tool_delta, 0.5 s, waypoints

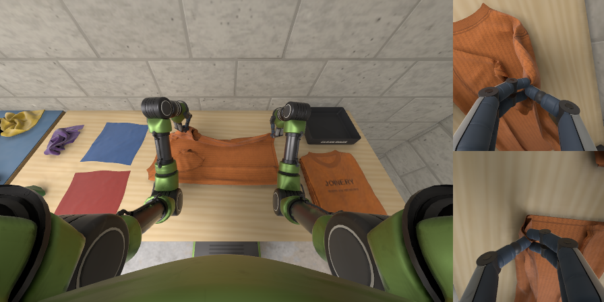R 248 626 500, 0 100 3, 21 3 -98, 0, tips 0 -5 141, 12 6 144, -12 7 144. L -197 565 494, 0 98 19, 50 -16 85, 0, tips 0 3 140, 12 -6 144, -12 -7 144. Base. Head 0 58. Camera 721, 0 85 53, 100 0 0

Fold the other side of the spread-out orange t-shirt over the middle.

R510455509497499500500t500515492i500487494m500487494 L538567515512493500500t500487493i500512494m500513494
